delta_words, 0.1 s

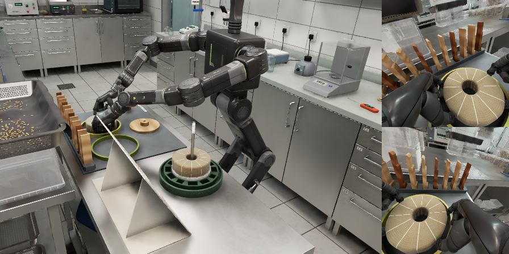R -414 699 1479, 2 91 -42, -100 0 -5, 40, tips 12 9 124, 14 86 125, 6 43 74, -10 40 67, -22 39 59. L -384 699 1347, -16 91 38, 92 0 39, 40, tips 12 -10 124, 14 -85 125, 6 -44 75, -10 -40 66, -21 -39 59. Base. Camera 741, 2 45 89, 100 -5 0

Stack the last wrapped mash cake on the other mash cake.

R right 3 near 8 tipnear 1 ccw 1 close 18t503511500i501500500m500500499r500500500l501500500 L away 7 tipaway 1 close 17t503496501i501505500m500500499r500500500l500500500 B500500500
